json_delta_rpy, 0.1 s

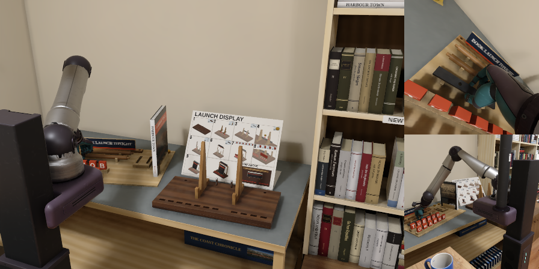R 558 348 37, 0 0 -100, 97 25 0, 9, tips 15 29 124, 16 62 125, 6 44 71, -10 40 63, -21 39 57. Base. Camera -788 -826 802, 86 35 -36, 38 -93 -1

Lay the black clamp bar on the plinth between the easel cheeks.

{"arm": {"position": {"x": -2.7, "y": -6.8, "z": 16.4}, "rotation": {"roll": 0.0, "pitch": 0.0, "yaw": -0.2}, "grip": 0.00, "ring": {"ring_x": 0.0, "ring_y": -0.1, "ring_z": -1.4}}}
